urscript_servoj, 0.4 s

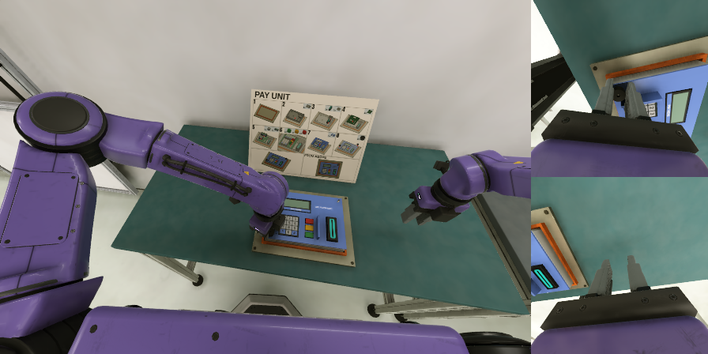R joints 170 39 -17 124 116 51 5, 380 -400 116, 0 0 -100, -10 -100 0, 30. L joints 111 17 61 119 -61 -72 -5, 347 10 65, 0 0 -100, 87 -49 0, 24. Torso joints 787. Base. Camera 124 4 634, 59 3 -81, 5 -100 0
servoj([2.9610, 0.6762, -0.3035, 2.1681, 2.0261, 0.8866, 0.0948]) # right
rq_move(175) # right
servoj([1.9430, 0.2945, 1.0596, 2.0729, -1.0722, -1.2515, -0.0944]) # left
rq_move(191) # left
set_torso([0.787])
set_base([0.000, 0.000, 0.0000])

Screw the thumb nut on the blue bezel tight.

servoj([2.9623, 0.6755, -0.3033, 2.1680, 2.0266, 0.8886, 0.0935]) # right
servoj([2.0395, 0.2457, 0.9875, 2.0930, -1.0381, -1.1363, 0.3971]) # left
rq_move(150) # left
set_base([0.000, 0.000, 0.0004])
